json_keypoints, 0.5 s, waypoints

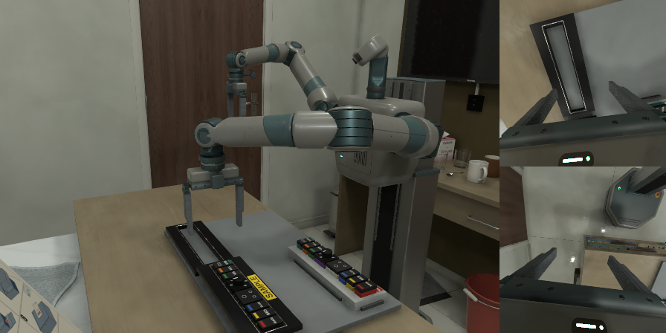R 383 -502 255, 0 0 -100, 0 100 0, 128. L 711 158 89, -2 0 -100, -100 4 2, 128. Base. Camera 1018 1086 545, -39 -88 -28, -92 40 1
{"right": {"points": [383.4, -502.3, 375.0, 383.2, -576.2, 254.9, 383.2, -428.2, 255.1]}, "left": {"points": [713.0, 158.0, 209.4, 637.1, 160.6, 90.7, 784.6, 155.1, 88.1]}, "base": [0.0, 0.0, 0.000]}

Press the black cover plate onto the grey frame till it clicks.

{"right": {"points": [383.2, -502.0, 375.1, 383.1, -575.8, 254.9, 383.1, -427.8, 255.2]}, "left": {"points": [750.3, 123.2, 169.9, 676.0, 119.1, 50.2, 823.8, 126.5, 49.7]}, "base": [0.0, 0.1, 0.000]}
